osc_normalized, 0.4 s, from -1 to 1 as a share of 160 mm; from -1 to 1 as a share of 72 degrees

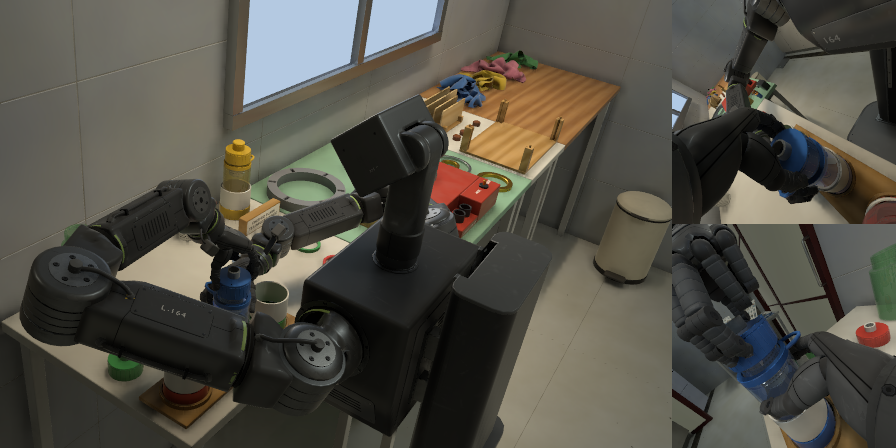R 348 -4 924, -63 71 -31, 75 67 0, 61, tips 13 4 105, 20 77 105, 5 77 105, -8 34 49, -18 33 44. L 345 2 994, 1 1 -100, 35 94 1, 54, tips 15 -6 105, 20 -73 105, 5 -72 105, -9 -36 47, -18 -35 43. Base. Camera -255 817 1736, 39 -77 -51, -85 -52 13

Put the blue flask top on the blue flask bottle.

[0.000, -0.002, 0.000, 0.000, 0.000, 0.000, -0.15, 0.000, 0.000, 0.000, 0.000, 0.000, 0.000, 0.000, 0.000, 0.000, 0.000, 0.000, 0.000, -0.002, 0.006, -0.004, 0.001, -0.004, -0.004, -0.004, -0.002, -0.213, -0.34, -0.010, 0.205, 0.038, 0.012, -0.108, 0.010, 0.003, -0.098, 0.022, 0.000, 0.000, 0.000, 0.000, 0.000, 0.000, 0.000, 0.000, 0.000]
